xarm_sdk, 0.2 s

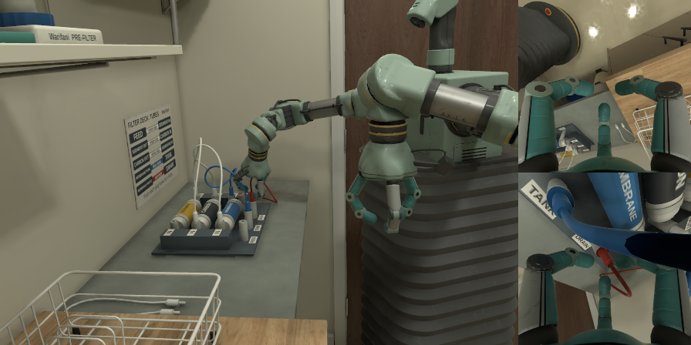R 469 -328 106, 5 -42 -90, 11 -90 43, 32, tips 0 -24 133, 20 12 133, -21 12 132. L 405 385 253, -1 -1 -100, 31 95 -1, 32, tips 0 24 133, 21 -13 132, -21 -13 133. Base. Camera 777 1004 552, -23 -93 -27, -96 26 -6
right.set_servo_cartesian([469.0, -328.3, 105.6, 154.7, 0.2, 6.8])
right.set_gripper_position(193)
right.move_thumb(0.0, -24.3, 132.7)
right.move_index(20.4, 12.3, 132.5)
right.move_middle(-20.8, 12.4, 132.4)
left.set_servo_cartesian([404.6, 384.8, 252.6, -179.5, -0.2, 161.8])
left.set_gripper_position(193)
left.move_thumb(0.0, 24.1, 132.6)
left.move_index(20.7, -12.5, 132.4)
left.move_middle(-20.7, -12.6, 132.8)
base.move(0.0, 0.0, 0.0)

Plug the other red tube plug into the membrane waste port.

right.set_servo_cartesian([466.2, -303.6, 140.2, 154.6, 0.2, 6.7])
right.set_gripper_position(194)
right.move_index(20.7, 12.4, 132.7)
right.move_middle(-20.1, 12.9, 132.2)
left.set_servo_cartesian([404.3, 384.9, 252.6, -179.5, -0.2, 161.8])
left.move_thumb(0.0, 24.2, 132.6)
left.move_index(20.7, -12.5, 132.3)
left.move_middle(-20.6, -12.2, 132.7)
base.move(0.1, -0.1, 0.0)
